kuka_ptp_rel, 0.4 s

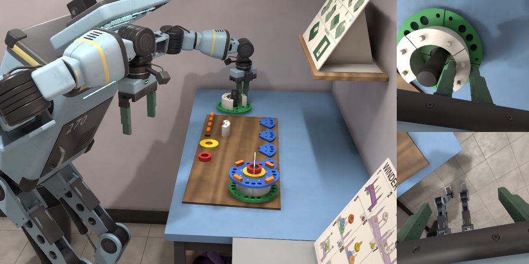R joints 152 42 -90 113 -60 100 -107, 410 -175 313, 0 0 -100, 0 -100 0, 110. L joints 99 89 -79 60 95 -81 120, 353 761 51, -1 0 -100, 51 86 0, 24. Torso joints 364. Base. Camera 1046 -1215 841, -38 83 -42, 91 41 0

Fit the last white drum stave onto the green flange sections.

L: PTP_REL {A1 1.57, A2 0.60, A3 2.20, A4 0.71, A5 -1.81, A6 -3.31, A7 0.37}
